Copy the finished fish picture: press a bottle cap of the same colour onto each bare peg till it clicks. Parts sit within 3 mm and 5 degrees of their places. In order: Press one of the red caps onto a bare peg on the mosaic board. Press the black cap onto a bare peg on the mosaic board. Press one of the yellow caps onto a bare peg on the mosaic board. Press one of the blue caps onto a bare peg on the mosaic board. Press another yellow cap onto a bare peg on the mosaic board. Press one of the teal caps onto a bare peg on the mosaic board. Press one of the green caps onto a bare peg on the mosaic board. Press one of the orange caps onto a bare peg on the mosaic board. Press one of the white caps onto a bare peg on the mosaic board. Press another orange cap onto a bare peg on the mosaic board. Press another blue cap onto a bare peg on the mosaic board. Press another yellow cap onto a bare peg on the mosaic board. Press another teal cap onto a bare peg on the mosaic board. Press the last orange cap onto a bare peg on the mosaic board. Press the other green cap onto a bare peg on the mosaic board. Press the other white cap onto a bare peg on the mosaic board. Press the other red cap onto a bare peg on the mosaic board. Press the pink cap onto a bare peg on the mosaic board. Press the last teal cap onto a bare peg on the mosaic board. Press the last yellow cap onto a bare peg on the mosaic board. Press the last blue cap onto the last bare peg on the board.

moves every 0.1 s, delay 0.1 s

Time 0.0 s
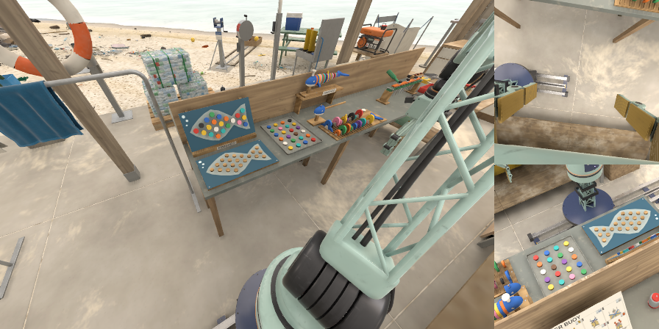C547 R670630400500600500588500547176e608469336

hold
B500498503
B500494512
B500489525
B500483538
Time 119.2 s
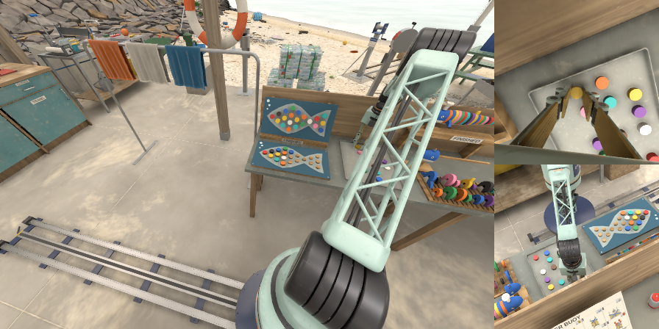C547 R684684469499600500573501431029e627535388

R480466490
R466469484499500500500
R454479479
R449488478
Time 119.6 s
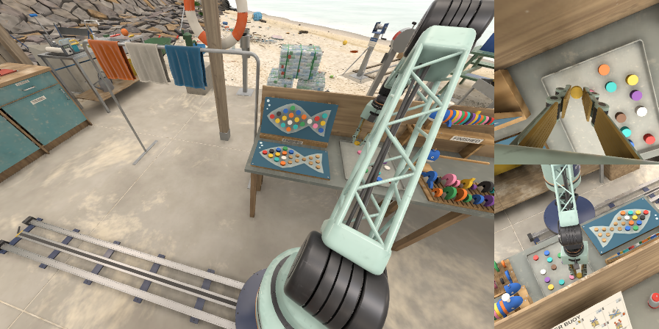C547 R674671465501600502573501432029e621521384

R446498479
R444499479
R444500481
R444500482
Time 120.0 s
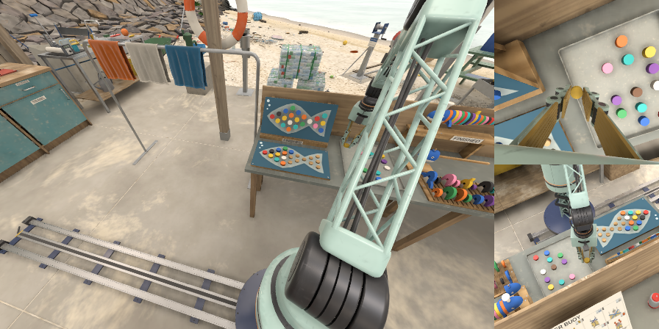C547 R651670455501600501573500431029e608506380

R443500484
R443500486
R442500488
R442500489
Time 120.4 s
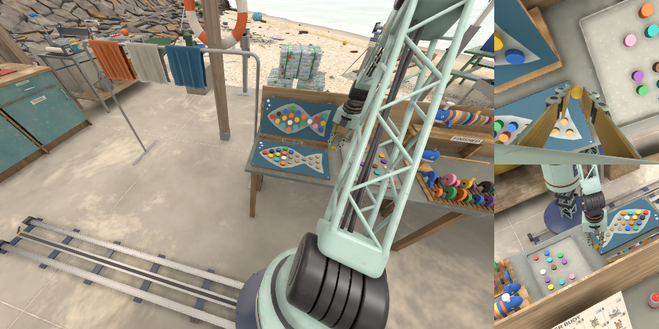C547 R628670449501600501573500431029e596496379

R442501489
R442500491
R442500493
R441500494
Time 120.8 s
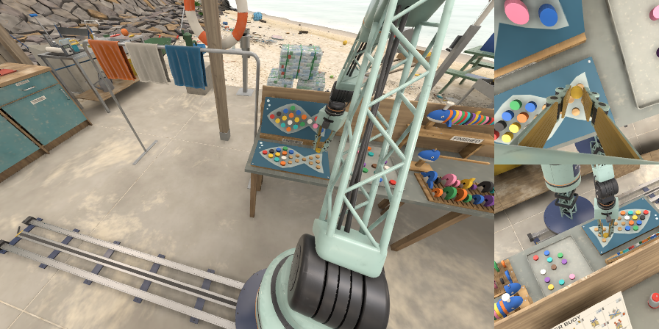C547 R604670444501600501573500431029e582490379

R441501496
R442502496
R445506498
R451509499
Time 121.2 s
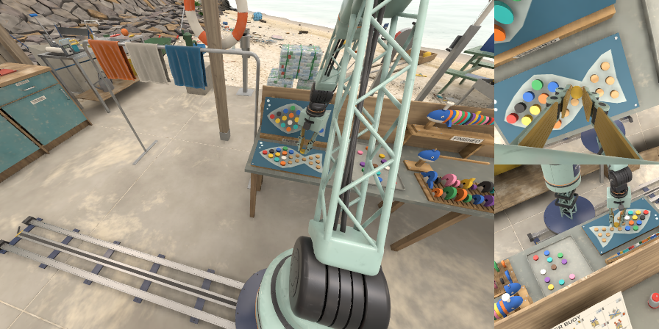C547 R580670442501600500573499432029e567486380

R464513500
R479516500
R491512501
hold
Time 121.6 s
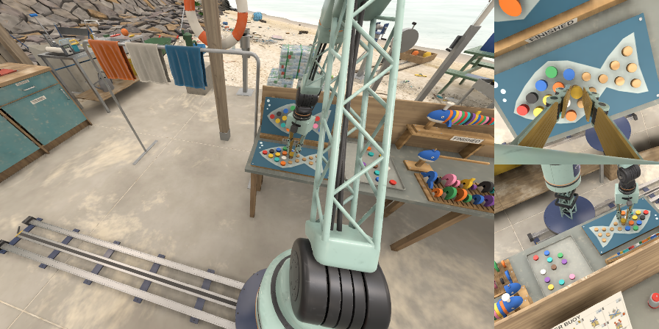C547 R567675442501600500573499432028e558488383

hold
hold
hold
hold
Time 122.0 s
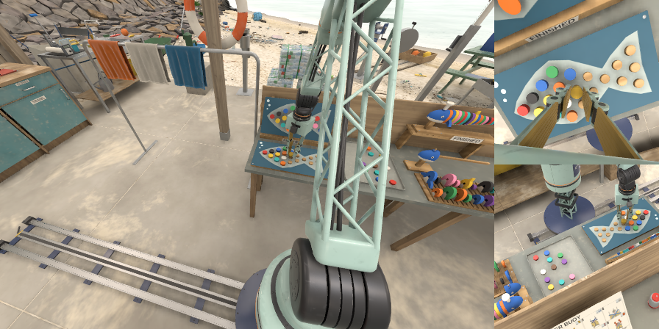C547 R567676442500600500573500431029e558489384

R501505500
R501509500
R500511500
R500509500
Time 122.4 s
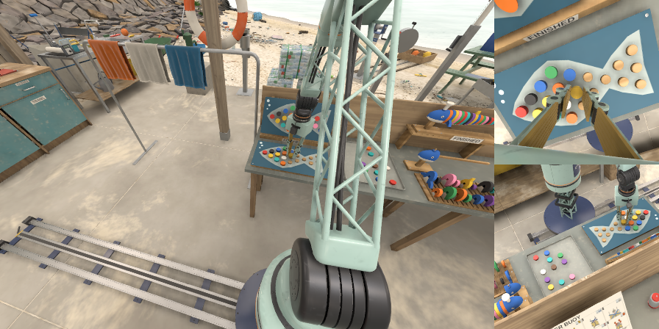C547 R567678442500600500573500431029e558490385

R500508500
R500509500
R500508500
R500507500
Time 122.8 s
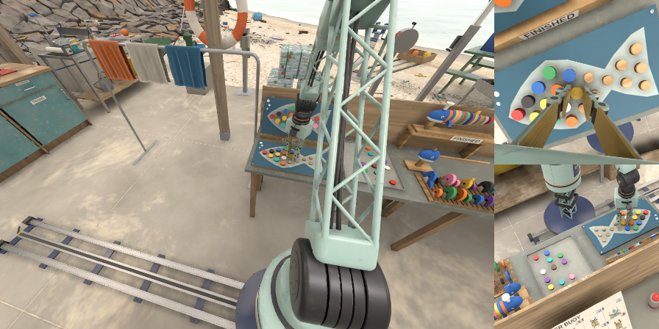C547 R567682442500600500573500431029e559492387

R500506500
hold
hold
R500502500
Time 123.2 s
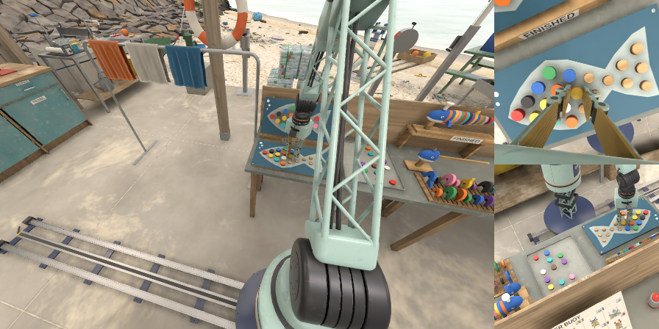C547 R567682442500600500573500431029e559493388

R500498500
hold
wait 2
R500498500500500500510
R500498500500500500506
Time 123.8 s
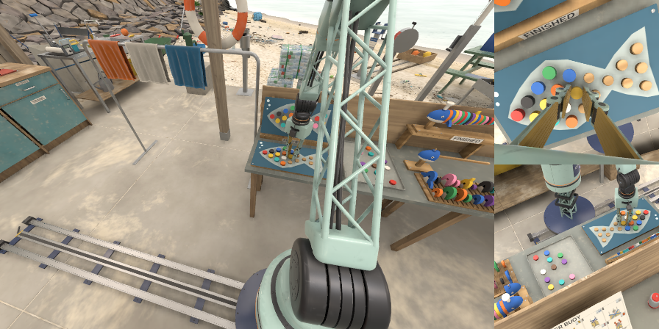C547 R567682442500600500573500431029e558493388

hold
hold
R500500500
hold
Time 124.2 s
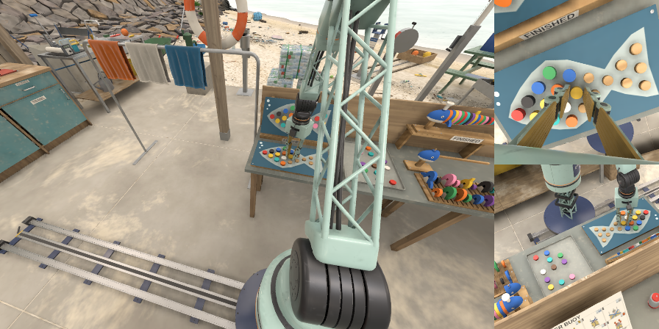C547 R567681442500600500573500431035e558492387

R500495500
R500486500
R506478498500500500511
R517475495
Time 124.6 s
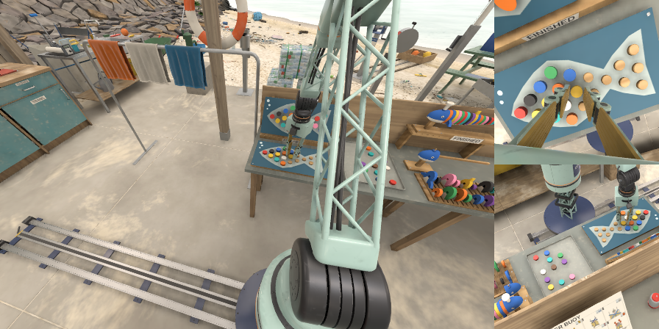C547 R567677442500600500573500432035e558491386

R532479492
R545486489
R553494487
R555498486
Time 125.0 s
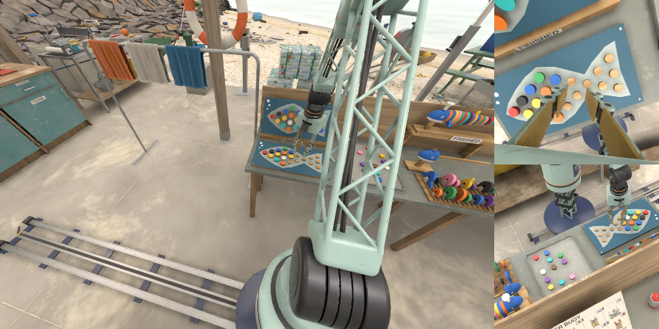C547 R581670438499600500573501432046e565485379

R555500486
R556501487
R556501486
R555500485
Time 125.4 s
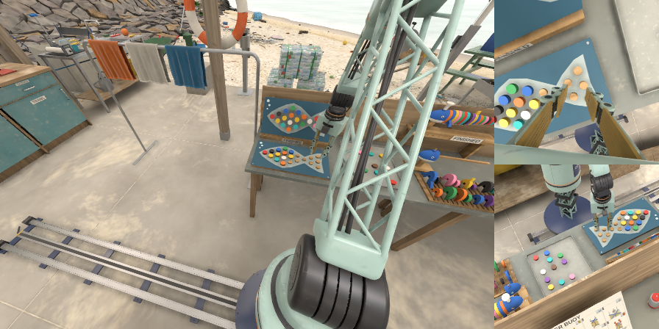C547 R604670433498600500573501432046e581485375

R555500486500500498500
R556500486
R556501486
R555501486
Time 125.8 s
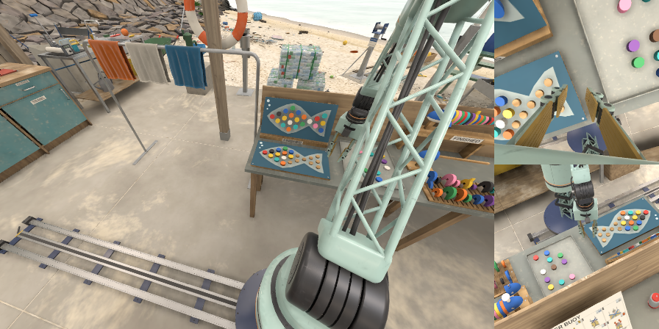C547 R628670427498600501573502432046e595487370

R555501486
R555500486
R555500486
R555501486
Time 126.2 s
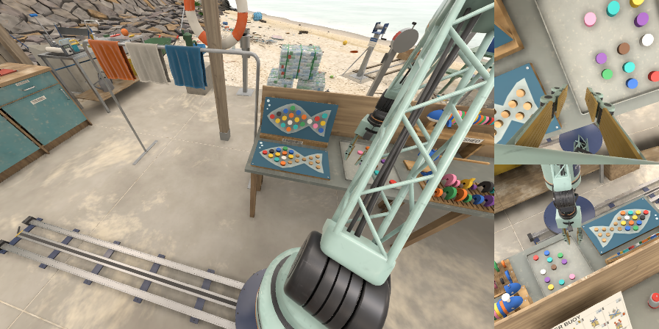C547 R651670421498600500573502432046e609490365

R555502486
R556502486
R553505487
R548511488
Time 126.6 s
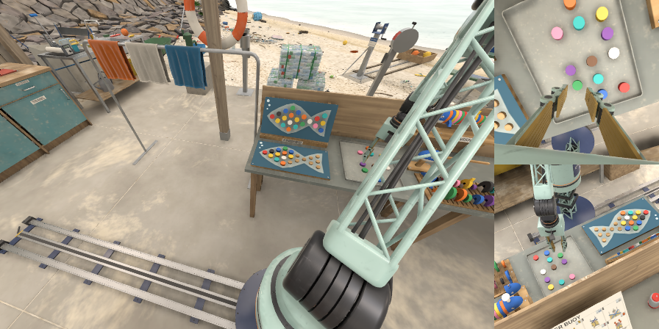C547 R674670416498600500573502432046e622495360

R537517491
R522519494
R510516498
R503509500
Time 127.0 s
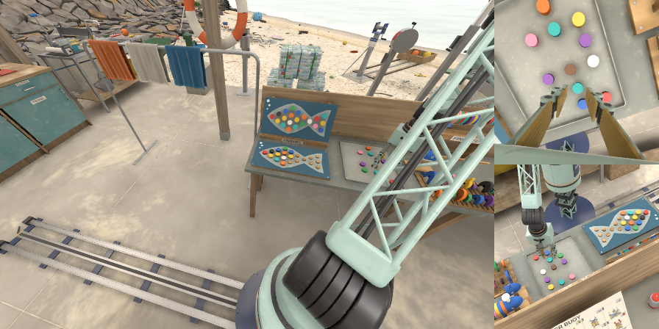C547 R687677412498600500573501432046e633502358

hold
hold
hold
R500507500
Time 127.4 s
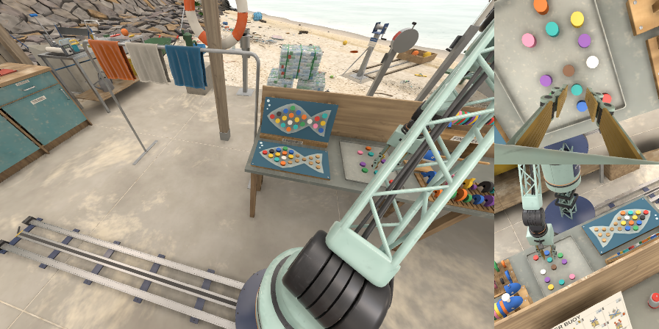C547 R688678412500600500573500432046e634503358

R500513500
R500515500
R500511500500500500460
R500506500500500500460
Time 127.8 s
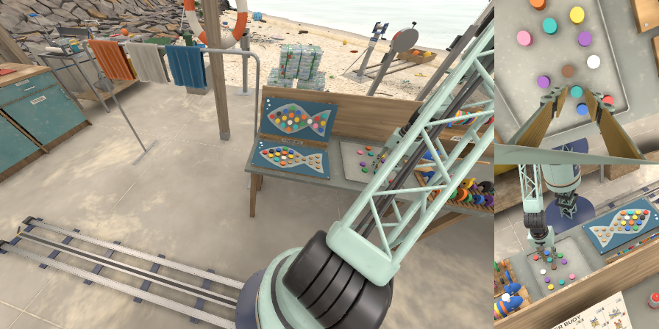C547 R688682412500600500573500432046e635506360

R500504500500500500460
R500501500500500500463
hold
R500501500
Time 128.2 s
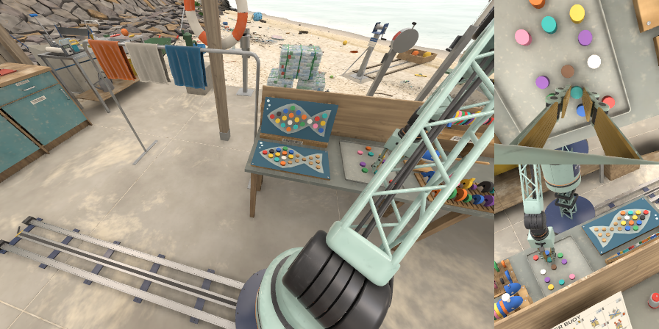C547 R688684412500600500573500432030e635507360

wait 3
R498489500
R493477501
R480468503
R467469506
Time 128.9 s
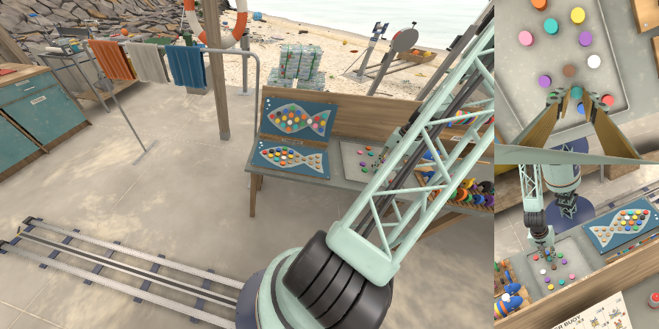C547 R686679412500600500573500432029e633504359

R455478507
R448488508
R446497509
R446499509
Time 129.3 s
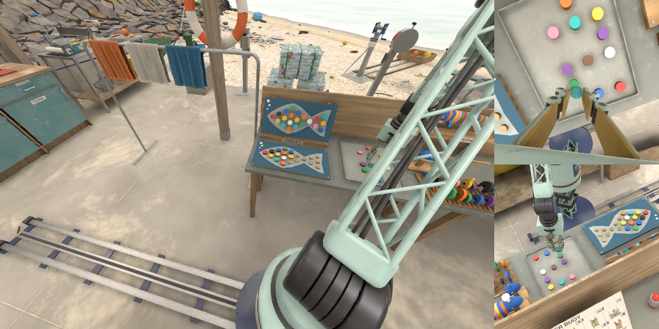C547 R669670415501600501573500432029e621493359

R446500509
R445501509
R445500509
R445499508
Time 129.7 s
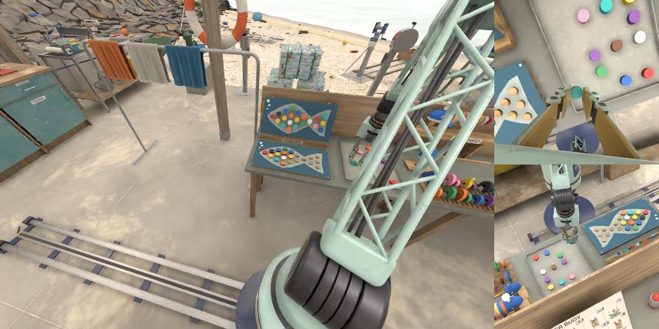C547 R647670418501600500573499432029e608488364

R446500508
R446501509
R445500509
R445500509
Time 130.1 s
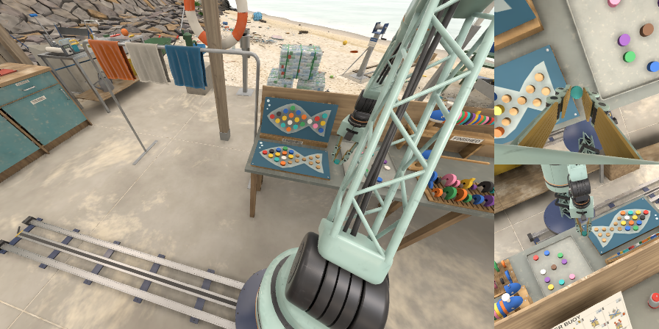C547 R624670422501600500573499432029e594484368

R445500508
R446501509
R446500509
R445500509
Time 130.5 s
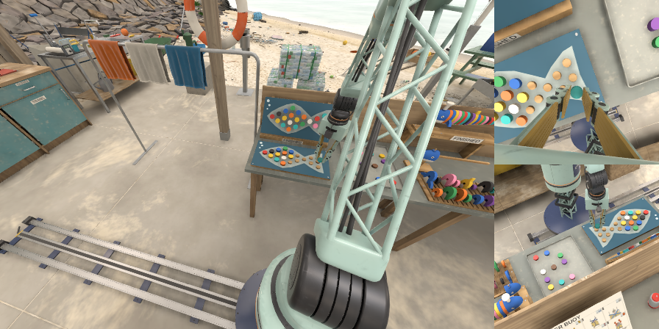C547 R601670425501600500573499432029e580482371

R445501509
R446502509
R449505509
R454509508
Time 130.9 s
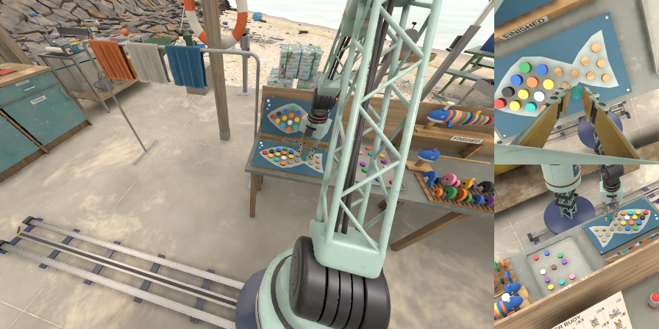C547 R579670428501600500573499432029e565481375

R468513506
R481515504
R492510502
R498505501
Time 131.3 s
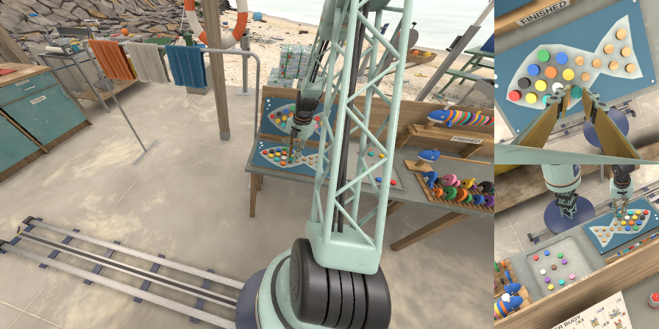C547 R564674430501600499573499432029e556484380

hold
hold
hold
hold
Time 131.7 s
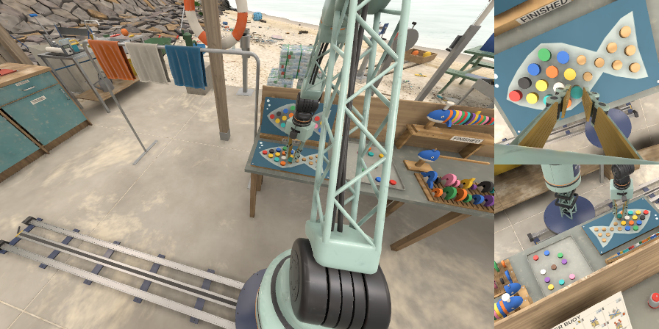C547 R564676431499600500573500432029e557485380

R500505501
R500509501
R500510501
R500508500
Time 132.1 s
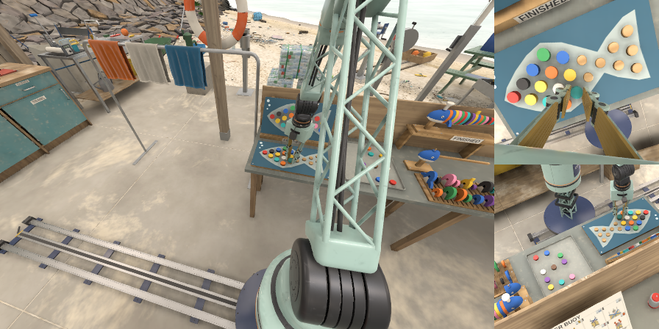C547 R564678431500600500573500432029e557486381

R500508499
R500510499
R500509500
R500508500
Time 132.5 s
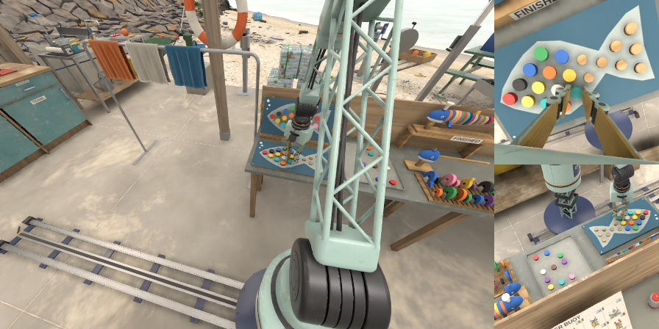C547 R564681431500600500573500432029e557488384

R500508500
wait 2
R500503500
R500498500
R500497500
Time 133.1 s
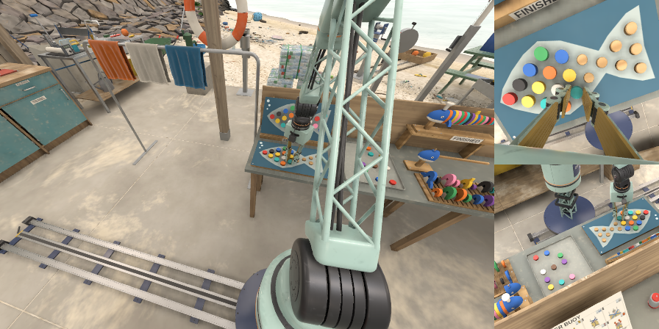C547 R564681431500600500573500432029e557488384

hold
hold
R500497500500500500510
R500497500500500500505
hold
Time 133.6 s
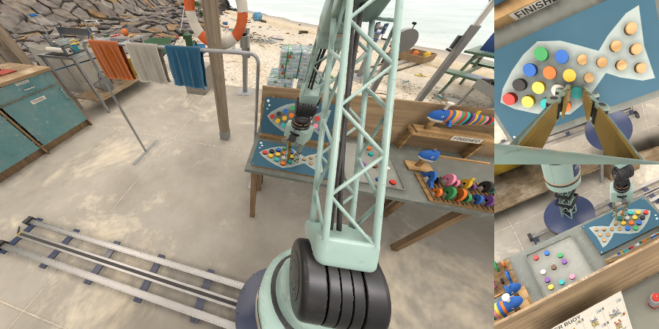C547 R564681431500600500573500432034e557488384

hold
R500496500
R500487500
R507479502500500500511
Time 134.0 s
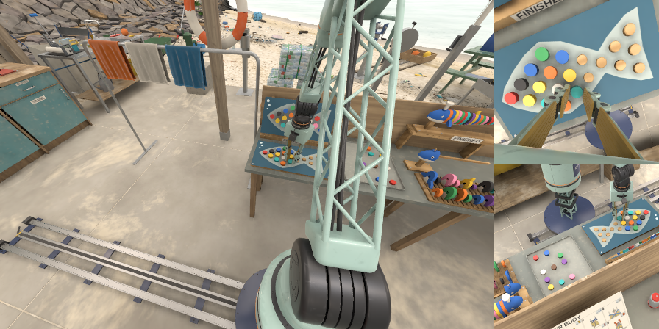C547 R564679431500600500573500432035e557487383

R519477504
R534481508
R547489512
R555496514
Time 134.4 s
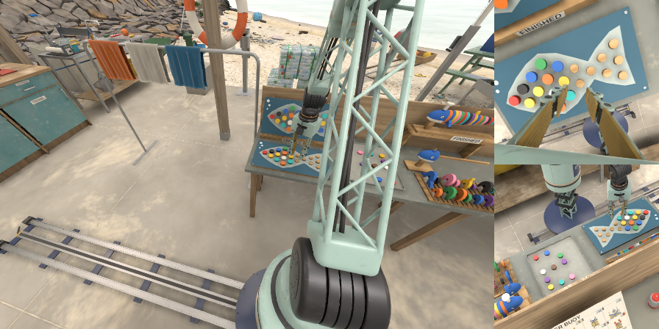C547 R574670433499600500573501432046e561482377

R558499514
R557500514
R557501515
R557501514
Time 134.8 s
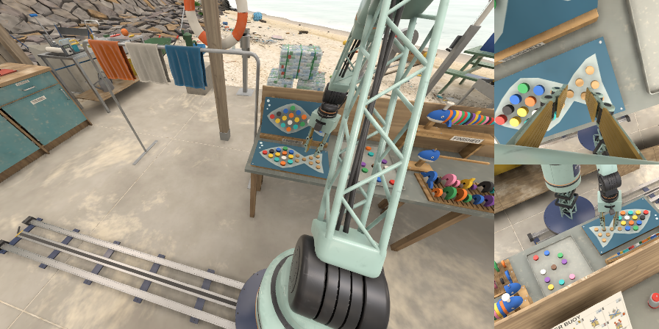C547 R597670439498600499573501432046e576486377

R557501514
R557500514
R558501514
R558501514
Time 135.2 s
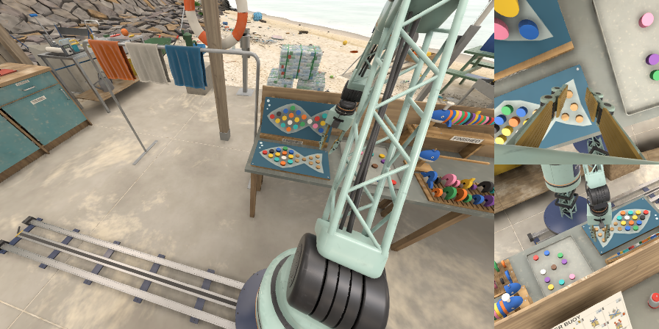C547 R621670445498600499573501432046e590492378

R557501515
R557501515
R557501514
R557501514
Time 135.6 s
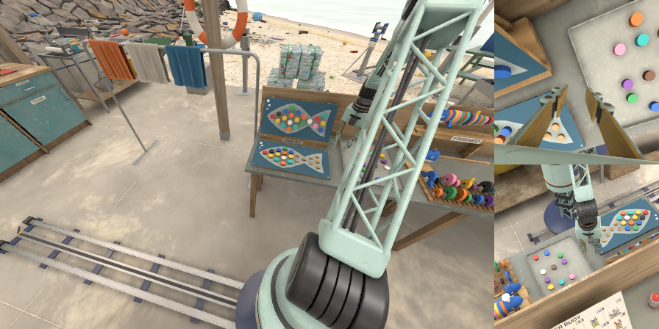C547 R644670451498600499573501432046e603501379

R557501514
R557501515
R557502514
R557502515
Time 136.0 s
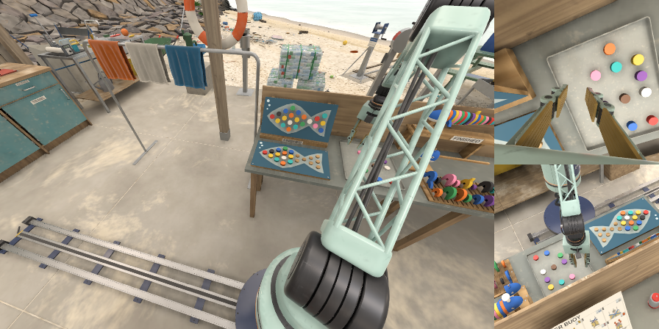C547 R668669457498600499573501432046e616512380

R557502515
R555506514
R550512512
R539518510
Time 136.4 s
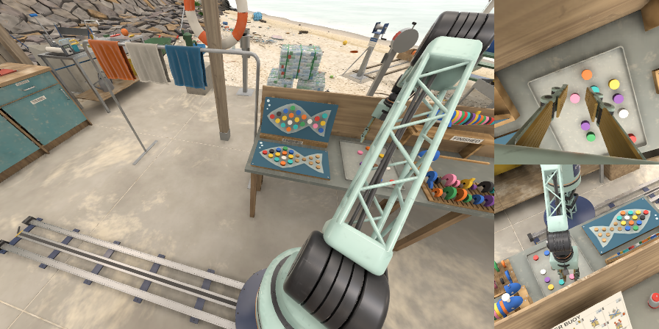C547 R691671463498600499573501432046e628527382

R524521507
R510517504
R503509502
hold
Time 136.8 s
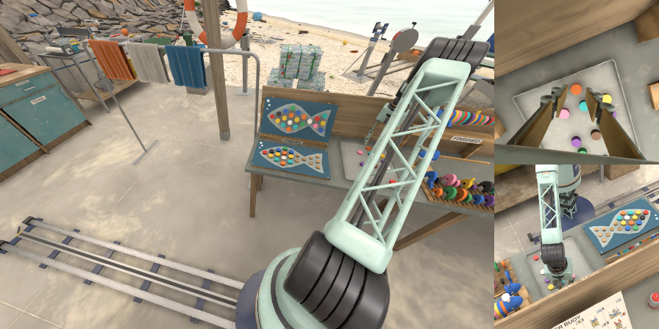C547 R700678465498600499573501432046e635540384

R499499501
hold
hold
R499507500
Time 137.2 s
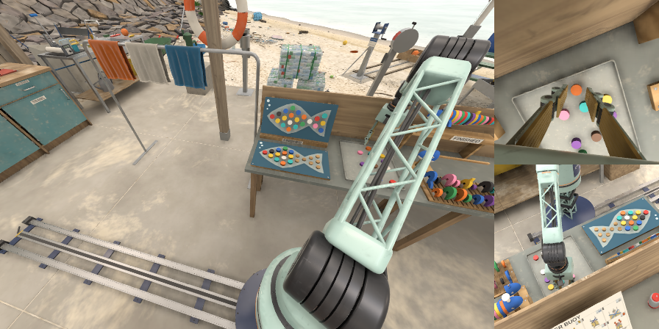C547 R700678465499600500573500432046e635539384

R499513500
R499516500
R500511500500500499460
R500506500500500499460
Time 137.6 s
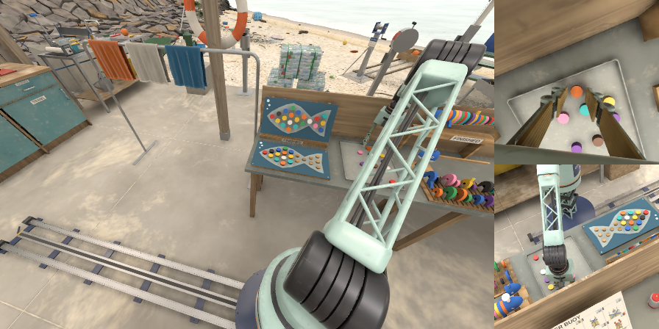C547 R700683465499600500573500432046e635541385

R500503500500500500460
R500501500
R500500500501500500464
hold
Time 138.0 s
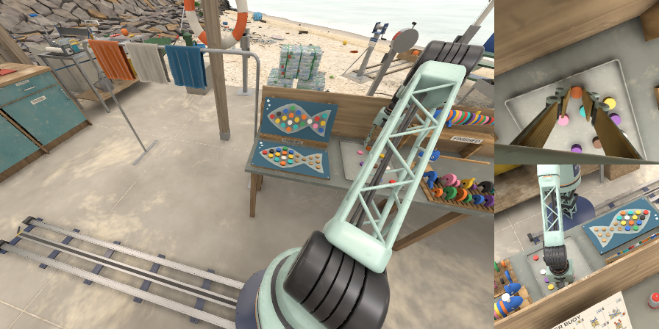C547 R700684465500600500573500432030e635542385

R500500500500500500500
hold
hold
hold
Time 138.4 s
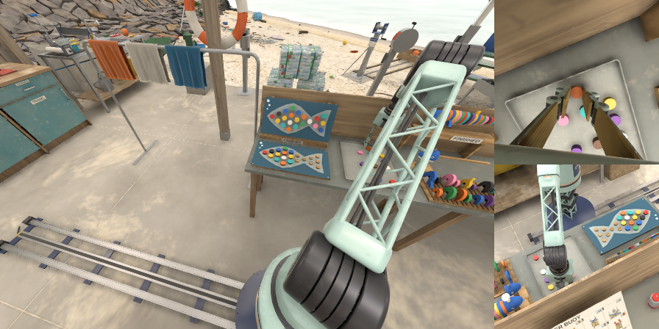C547 R700684465500600500573500432029e635542385

R498489499
R493477498
R481467494
R468469491
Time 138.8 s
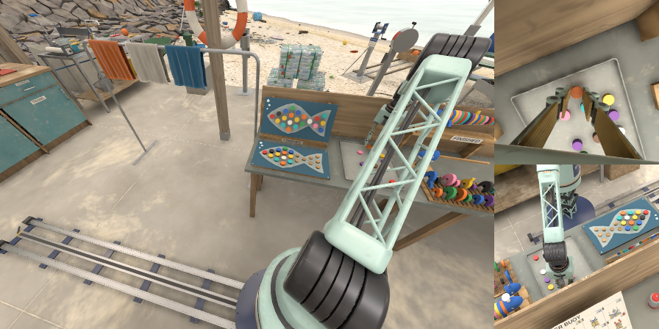C547 R698678465500600501573500432029e634538384

R456478488
R450487487
R447497487
R447499487
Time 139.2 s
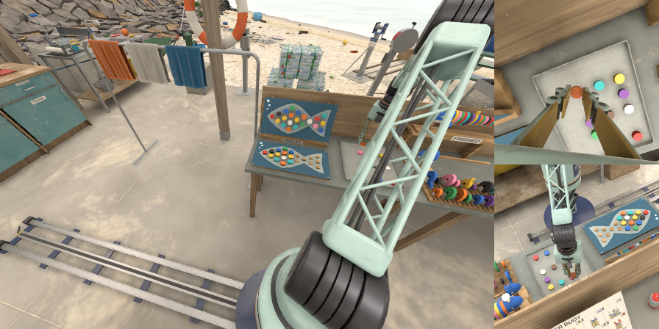C547 R680670460502600502573500432029e623519380

R447500488
R447500489
R447500490
R446500490
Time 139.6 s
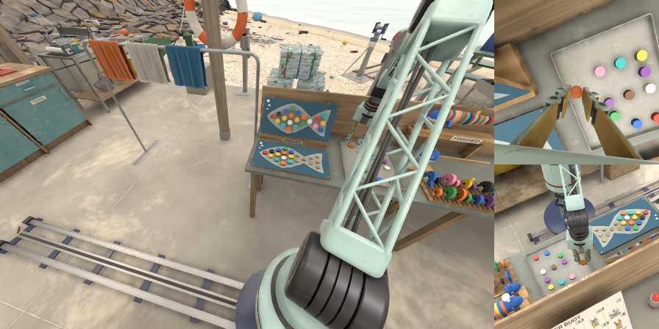C547 R657670455502600501573500432029e612507379

R446500490
R446500490
R446500492
R446500493
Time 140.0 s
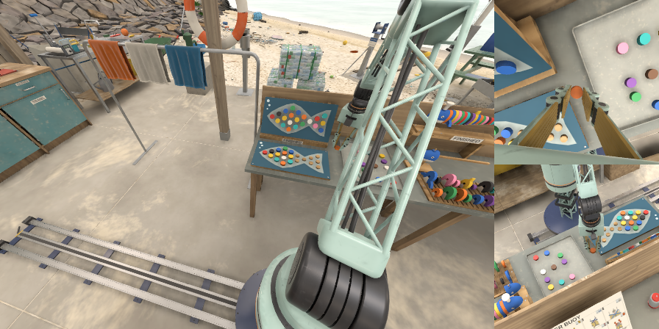C547 R635670450502600501573500432029e599498379

R446500493
R446500493
R446500495
R446500496
